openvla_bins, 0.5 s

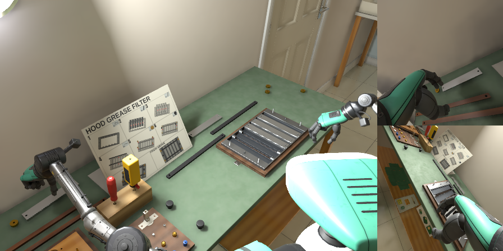R 524 57 1287, -1 78 62, -97 -15 17, 40, tips 14 20 124, 24 74 126, 7 75 125, -10 40 66, -21 40 59. L -458 202 1062, -1 78 62, 86 33 -40, 49, tips 15 -15 124, 24 -79 125, 6 -79 125, -10 -40 66, -22 -39 59. Base. Camera 991, 1 -78 -62

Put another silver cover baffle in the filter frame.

128 128 128 128 128 128 106 128 128 128 128 128 128 128 128 128 128 128 128 128 128 128 128 128 128 128 128 128 130 128 128 128 128 128 128 128 128 128 128 128 128 128 128 128 131 191 109
